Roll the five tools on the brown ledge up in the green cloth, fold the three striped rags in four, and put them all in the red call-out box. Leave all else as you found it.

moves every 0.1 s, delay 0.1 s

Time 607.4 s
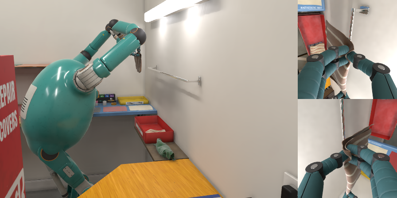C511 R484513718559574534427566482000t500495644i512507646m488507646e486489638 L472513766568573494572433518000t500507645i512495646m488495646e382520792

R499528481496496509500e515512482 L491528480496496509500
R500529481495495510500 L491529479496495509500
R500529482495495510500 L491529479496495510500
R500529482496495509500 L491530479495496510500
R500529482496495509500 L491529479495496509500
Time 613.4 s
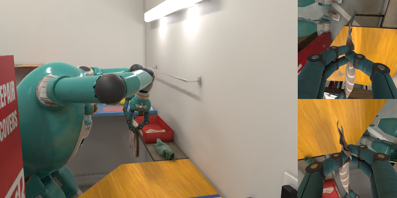C511 R487588544483597518402486484000t500495644i512507646m488508646e472533464 L479588593490597477598514516000t500507645i512495646m488495646e480544680

hold
hold
hold
hold
hold
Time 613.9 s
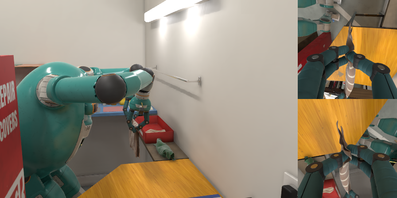C511 R487588545483597518402486484000t500495644i512507646m488508646e472533464 L479588593490597477598514516000t500507645i512495646m488495646e480544680

hold
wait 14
R496503500500500501500 L496502500500500501500
R492506499500500502500 L492505499500500502500
R489509499499500503500 L488509499499500503500
R487512499499500504500 L486512499499499504500
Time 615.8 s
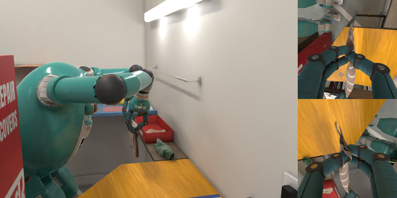C511 R485589545482597518402485484000t500495644i512507646m488508646e472534464 L478589593489597477597515516000t500507645i512495646m488495646e480545680

R487515499499501505500 L485515500499499505500
R488517499499501505500 L487516499499499505500
R490518500499500506500 L489517499499499506500
R492517500499500506500 L492517500499500506500
R495518500499500506500 L495518500499500505500
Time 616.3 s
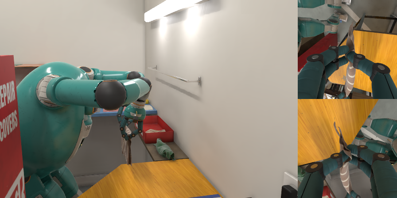C511 R479597544473595517404476485000t500495644i512507646m488508646e472539464 L470597593480595475595524517000t500507645i512495646m488495646e479551681

R498518500500500505500 L498518500499499505500
R502520500500500505500 L501519500499499506500
R505520501499500505500 L505520501499500506500
R508518502499500505500 L508518502499500505500
R510515502499501504500 L510515502499500503500
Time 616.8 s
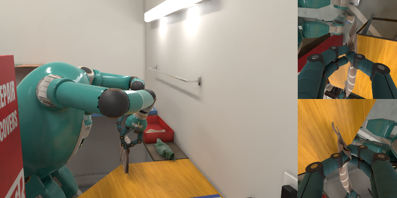C511 R478608544463592515407465485000t500495644i512507646m488508646e474546466 L470607593470592473592535517000t500507645i512495646m488495646e477559682

R513513502 L513513502499500502500
R516511502500500501500 L516511503
R519510503500500501500 L519510503500500501500
R520509504500500501500 L520509503500500501500
R519510503499500501500 L519510503500500501500
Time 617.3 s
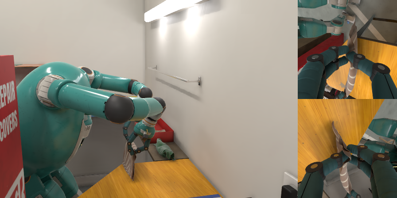C511 R486614545459590515409461486000t500495644i512507646m488508646e478551471 L478614594466590472590539517000t500507645i512495646m488495646e476563682

R518511503499500501500 L518511503500500501500
R517511503 L517512503500500501500
R516512503500500501500 L516512503500500501500
R516513503 L515513503
R516514503 L515514503500500501500
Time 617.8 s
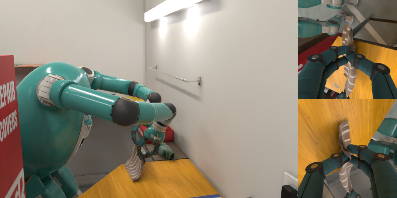C511 R496620547457589514410458487000t500495644i512507646m488508646e481555477 L487620596464589472589542517000t500507645i512495646m488495646e477565679

R515514503500500501500 L515514502
R514514503 L515514502
R514514503 L514514502499500501500
R514515502499500501500 L513515502
R513515502 L513515502500499501500
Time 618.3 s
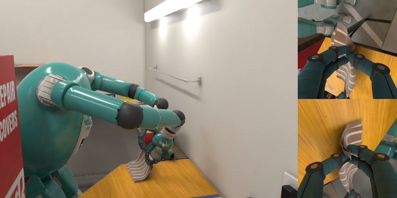C511 R504628549455588514411457486000t500495644i512507646m488508646e484560485 L496628597462588472588544516000t500507645i512495646m488495646e478569676

R512516502500500501500 L513515502500499501500
R511515502500500501500 L512515502500500501500
R510513502500500501500 L510514502500500501500
R508510502500500501500 L508510501
R505508501 L505507501500500500500
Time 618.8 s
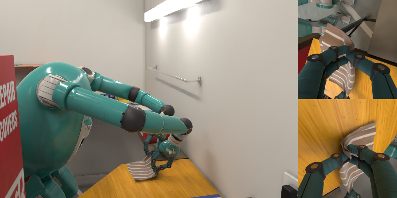C511 R510636550452587514412454487000t500495644i512507646m488508646e486565493 L502636598459587471587546516000t500507645i512495646m488495646e479573671

L502504500
R501501500
L500500500500500500500
hold
hold
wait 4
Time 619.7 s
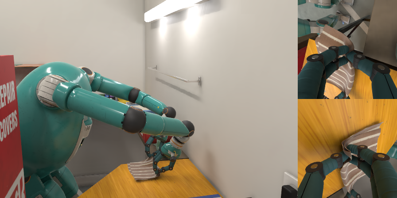C511 R512638550452587514413453487000t500495644i512507646m488508646e487566495 L503638598459587471587546516000t500507645i512495646m488495646e479574670

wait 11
Lm500509496
Rt500507496i500494497m500493497 Lt500491495i500506497m500506497
Rt500498499i500501499m500500499 Lt500500498i500498499m500498499
Rt500490502i500507501m500507501 Lt500508501i500491501m500491501
Rt500488502i500509501m500509501 Lt500509501i500489501m500489501
Lt500508502
Rt500496501
Rm500501500
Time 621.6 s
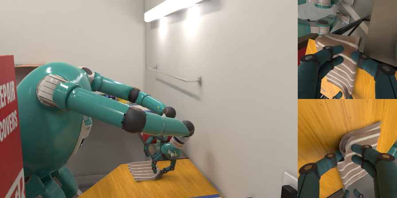C511 R512638550452587514412453487015t500483645i512515646m488515646e487566495 L503638598459587471587546516014t500516645i512485646m488485646e479574670

hold
hold
hold
hold
hold
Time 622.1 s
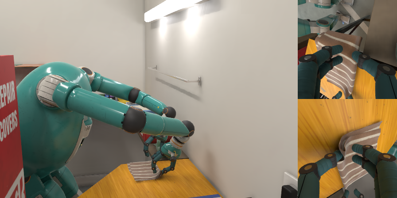C511 R512638550452587514413453487016t500483646i512516646m488516646e487566495 L503638598459587471587546516016t500517646i512484646m488484646e479574670

hold
R502497500 L502497501
R505494500 L503494501
R506493500 L503492502
R505494500 L503492502
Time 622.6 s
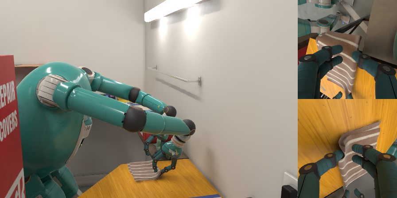C511 R513636550452587514412454487016t500483646i512516646m488516646e487565495 L504636599459587471587547516016t500517646i512484646m488484646e479573670

R504493500 L503492501
R504493500 L503493501
R503496499
R501499500
L500500500
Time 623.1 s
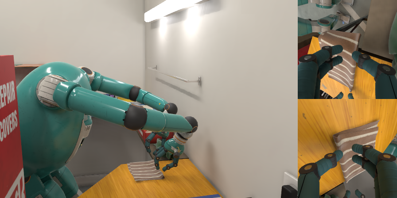C511 R515634550452587514413453487016t500483646i512516646m488516646e488563496 L505633599459587471587546516016t500517646i512484646m488484646e480571671

hold
L500499500t500504499i500496500m500496500
R500498499 L499497501499501498500t500513499i500488500m500487500
R500495498501500499500 L499494501498502495500t500520500i500480500m500480500
R499492496501500497500 L499490502497503492500t500522500i500478500m500477500
R499490495501501496500 L498487503496505490500i500484500m500484500
R499489495502501496500 L497485504495505488500
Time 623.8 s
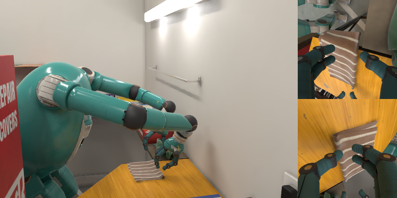C511 R515632549454587515412455486016t500483646i512516646m488516646e487562494 L505630600464589470590541513053t500536646i512466647m488466647e479569674

R498489495503500496500e496489483 L496485504495505487500t500503500
R497490494503500495500 L496487504495506487500
R497491494502500495500 L496491504495506486500
R497494495502501496500 L495496505495506486500
R497496495502501496500 L494499506494506487500
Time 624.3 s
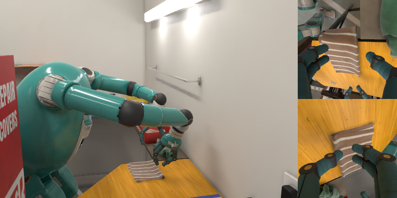C511 R514626546462591518408464485016t500483646i512516646m488516646e485557484 L504623602484592465598517500069t500544645i512457646m488457647e473565685

R497497495502500496500 L492500506494506487500e483495521
R497497495502500497500 L491500506495505486500
R497497495502500497500 L489500507495505486500
R496497496502500497500 L488500507494506486500
R495498495502501497500 L488500507494506486500
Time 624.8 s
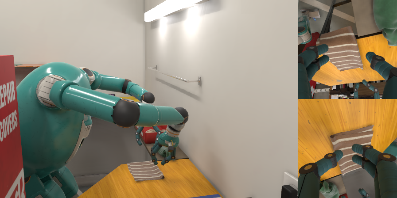C511 R513624544468592522406471485016t500483646i512516646m488516646e481555477 L500623605502591457599493489069t500544645i512457646m488457647e463563696

R495498495502501497500 L487500507495506487500
R495498495501500497500 L487501507495505487500
R496499496501500496500 L488501507494505486500
R495499496502500496500 L489501507494506486500
R495499495502501497500 L489501507495506486500
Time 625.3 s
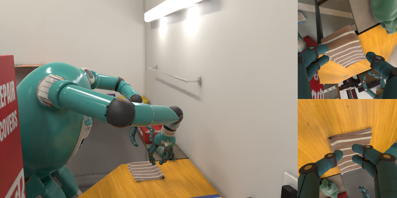C511 R510623541475594525404478485016t500483646i512516646m488516646e478554471 L493623608521582446591464480069t500544645i512457646m488457647e450561706

R495500495502501497500 L490501506495505486500
R495500495502500496500 L492502506495505486500
R494500495502500496500 L492504506495506486500
R494500496502500496500 L492506506494506486500
R495501495502500496500 L492507505494506487500
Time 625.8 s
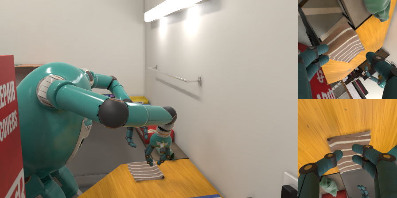C511 R507623539482594529402486485016t500483646i512516646m488516646e473553465 L488624611534569436575439475069t500544645i512457646m488457647e437560712

R494501495502501497500 L493509505495506487500
R494501495502501496500 L494511505495505486500
R494501496502500496500 L494512505494505486500
R493500495502500496500 L494513505495505486500
R493500495502501496500 L495513504495505486500
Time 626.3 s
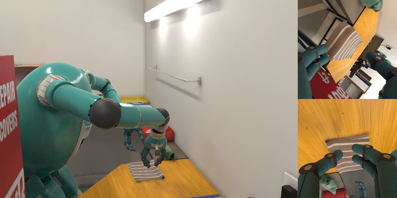C511 R504624536489594532401494485016t500483646i512516646m488516646e468552459 L485628614542552425554420475069t500544645i512457646m488457647e426565715

R493501496502501496500 L497514503495506486500e489516497
R493501496502500496500 L498515502495506486500e498513496
R493501496502500496500 L498517502495505486500e503513495
R492502496502500496500 L499519502495505486500e506516493
R492501497502500497500 L499519502495505487500e508516492
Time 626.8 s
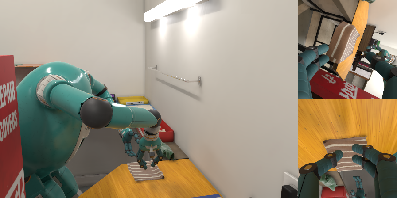C511 R500624534497593536401502486016t500483646i512516646m488516646e462550454 L483636615544533417529407479069t500544645i512457646m488457647e421573713

R492500497501501497500 L499518501495505489500e510515492
R494500498501501498500 L499515500497504492500e509512493
R496501498501500498500 L500511500498502494500e507509494
L500505500499501496500e503505497
R499501499 L500502500
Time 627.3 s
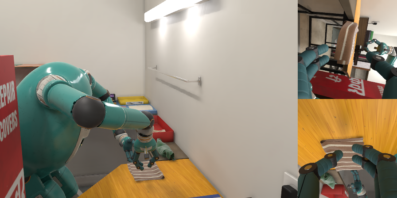C511 R497624533502593538401508486016t500483646i512516646m488516646e457548451 L482644616543518411509402484069t500544645i512457646m488457647e426581709

hold
hold
L501501498
L503502496
L504503493e509503496
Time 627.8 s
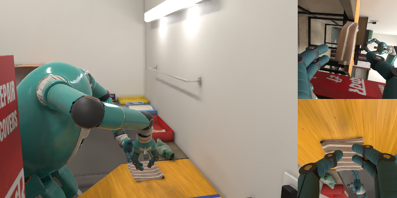C511 R497624532502592538401508486016t500483646i512516646m488516646e457548451 L482645615542517411507401485069t500544645i512457646m488457647e426582709

L505504491e511503495
R500500500 L506504489e511505494
L506505487e511506493
L506505487
L506503487
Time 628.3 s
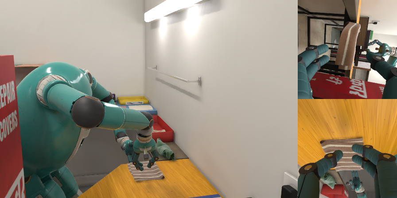C511 R497624532502593538401508486016t500483646i512516646m488516646e457548451 L485647610542517411508401485069t500544645i512457646m488457647e431584706

L505503487
L505502487
L504502486
L504502485
L504502485
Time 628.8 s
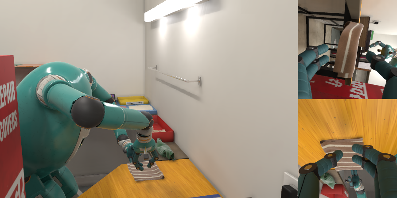C511 R497624532502593538401508486016t500483646i512516646m488516646e457548451 L488649603542517411508401485069t500544645i512457646m488457647e434589702

L504501486
L504500486
L503499486
L502496489
L501492492
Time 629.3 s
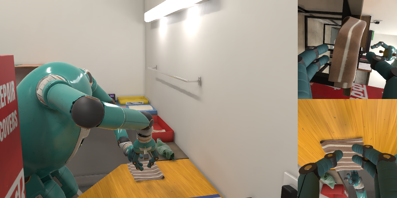C511 R497624532502593538401508486016t500483646i512516646m488516646e457548451 L490649595543517411508401485069t500544645i512457646m488457647e435594698

L501489496
L500488499500500501500
L500490501
L500493501
L500496500
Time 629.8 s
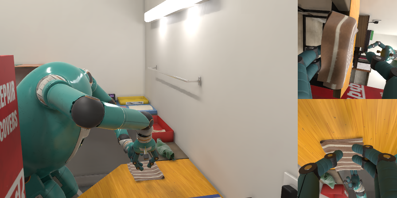C511 R497624533502592538401508486016t500483646i512516646m488516646e457548451 L490644593542518411508402484069t500544645i512457646m488457647e435592699

hold
hold
hold
L500500502t500491500i500508500m500508500
L500500503t500488500i500512500m500512500
L500499503t500488500i500512500m500512500
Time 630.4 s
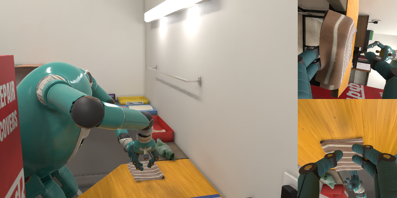C511 R497624532502592538401508486016t500483646i512516646m488516646e457548451 L490643593542518411508402485066t500542645i512459647m488459647e435592699

L499499503500500499500t500488500i500512500m500512500
L499499503t500488500i500512500m500512500
L499499503t500497500i500502500m500503500
L500499503t500493498i500506499m500507498
L500499503t500492498i500506499m500510498
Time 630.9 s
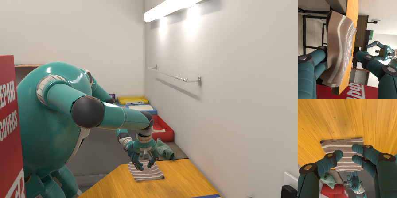C511 R497624532502592538401508486016t500483646i512516646m488516646e457548451 L490642595543517411508402484033t500524646i512476647m488472648e435591700

L500499503t500492498i500507499
L499499502t500494499i500506499m500507499
L499498502t500504502i500499501m500499501
L499498502m500498501
L499498502
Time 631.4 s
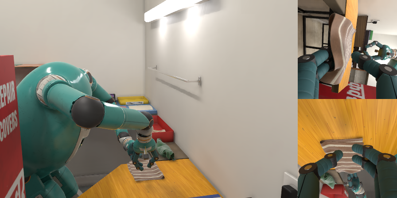C511 R497624532502592538401508486016t500483646i512516646m488516646e457548451 L490642596543517411507401484018t500517644i512482646m488482646e434589701

L500498503
L500498503
L499498502
hold
hold
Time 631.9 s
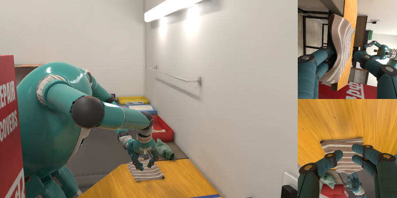C511 R497624532502592538401508486016t500483646i512516646m488516646e457548451 L490641597543517411507401484025t500522646i512480647m488480646e434588702

hold
L500501500t500495500i500505500m500504500
L500503500
L500503500t500494500i500506500m500505500
L500503500t500495500i500506500m500505500
L500503500t500495500i500506500m500505500
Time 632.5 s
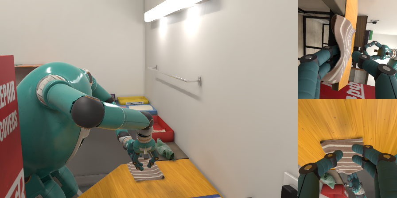C511 R497624532502592538401508486016t500483646i512516646m488516646e457548451 L489641598543517411507401485014t500516646i512485647m488484646e434588702

L500503500t500495500i500506500m500505500
L500503500t500495500i500506500m500505500
L500503500t500495500i500506500m500505500
Lt500495500i500506500m500505500
Lt500494500i500506500m500505500
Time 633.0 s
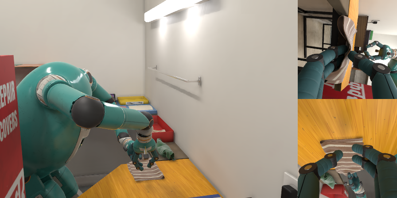C511 R497624532502593538401508486016t500483646i512516646m488516646e457548451 L489643598543517411508401485000t500509646i512493647m488491647e434589701

Lt500494499i500506499m500506500
Lt500493499m500506500
Lt500496498i500505498m500502499
Lt500489495i500510496m500507496
Lt500482491i500516493m500513494
Lt500479488i500519491m500516492
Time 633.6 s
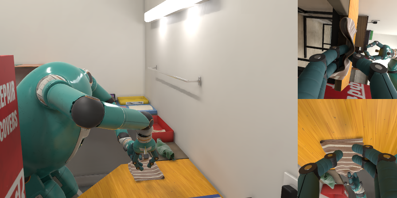C511 R497624532502592538401508486016t500483646i512516646m488516646e457548451 L489643598543517411507401485000t500507647i512494648m488494648e434589701

Lt500479489
hold
hold
hold
L499499502501500500500
L498498505502500500500
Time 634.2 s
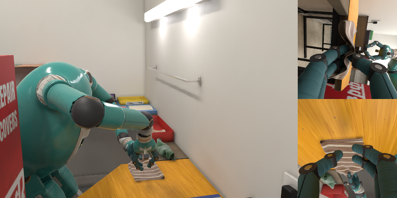C511 R497624532502592538401508486016t500483646i512516646m488516646e457548451 L489643598542517411507402484000t500506647i512495648m488495647e434589701

L498496509502500500500
L497495511503500500500
L497493512503500501500
L497493513504500501500
L497493514504500501500
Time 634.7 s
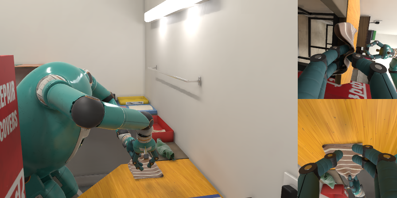C511 R497624533502592538401508486016t500483646i512516646m488516646e457548451 L488640603542522412508403479000t500506647i512495648m488495647e433584705

L496493514504500501500
L497492514504500500500
L497492514504500500500
L497493514504500501500
L497493515505500501500
